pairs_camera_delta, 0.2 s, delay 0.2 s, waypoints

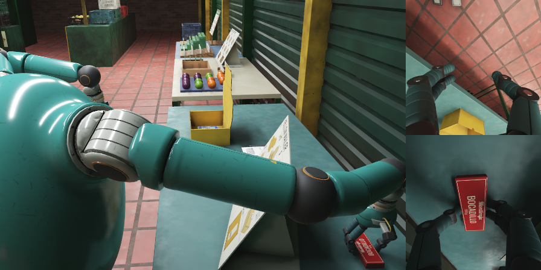R 413 284 915, 1 84 54, -100 1 0, 40, tips 0 -29 145, 12 28 146, -12 28 146. L -343 16 1278, 10 88 47, -76 -23 61, 68, tips 0 44 146, 12 -42 147, -12 -42 147. Base. Camera 1410, -1 -93 -37

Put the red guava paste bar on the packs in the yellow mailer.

R: position x=-5 y=-52 z=-21 rotation rx=+0.0 ry=+0.1 rz=-0.2 grip=-15 thumb thumb_x=+0 thumb_y=+13 thumb_z=-3 index index_x=+0 index_y=-10 index_z=-2 middle middle_x=+0 middle_y=-10 middle_z=-2 | L: position x=+0 y=+0 z=+0 thumb thumb_x=+0 thumb_y=+0 thumb_z=+0 index index_x=+0 index_y=+0 index_z=+0 middle middle_x=+0 middle_y=+0 middle_z=+0 | base forward=+0 left=+0 turn_left=+0.0
